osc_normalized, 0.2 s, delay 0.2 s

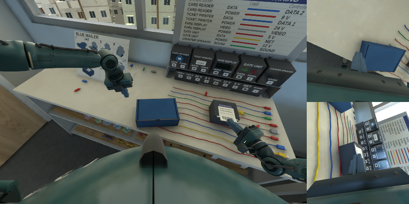R 407 -365 833, 94 30 -18, 20 -5 98, 0. L 527 135 895, 11 -15 -98, 2 -99 16, 0. Base. Head 0 50. Camera 106 0 1337, 64 0 -77, 0 -100 0

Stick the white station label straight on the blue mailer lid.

[-0.013, 0.006, 0.050, 0.000, 0.000, 0.000, 1.00, 0.000, 0.000, 0.000, 0.000, 0.000, 0.000, 1.00, 0.000, 0.000, 0.000, 0.000, 0.000]
